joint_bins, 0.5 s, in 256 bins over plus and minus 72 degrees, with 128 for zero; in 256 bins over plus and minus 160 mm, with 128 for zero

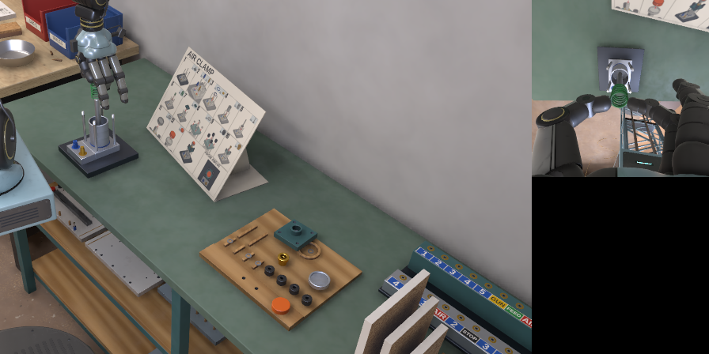R joints -64 10 -28 128 9 43 109, 428 311 244, 0 0 -100, 17 -98 0, 24, tips 0 -26 158, 30 95 176, 0 21 160, -30 96 176. Torso joints 567. Camera -99 -1224 1187, 48 63 -61, 84 -54 10

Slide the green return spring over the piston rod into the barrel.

130 133 130 130 132 122 124 15 128 128 128 128 128 128 128 128 128 128 128 128 128
